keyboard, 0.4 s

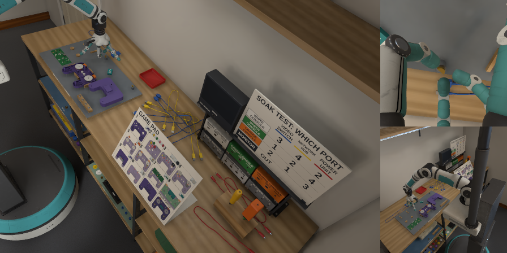R -348 1115 1365, -1 100 -1, 3 1 100, 26, tips 0 -21 132, 109 -35 133, 12 17 132, -12 17 132, -109 -35 133. Base. Camera 1983, 13 78 62, 99 -17 0

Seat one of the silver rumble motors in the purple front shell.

> d18 f2 w17 e9 x2 thumb 0 -1 2 index 3 -1 -3 middle 1 2 1 ring -1 1 2 little 0 -1 0
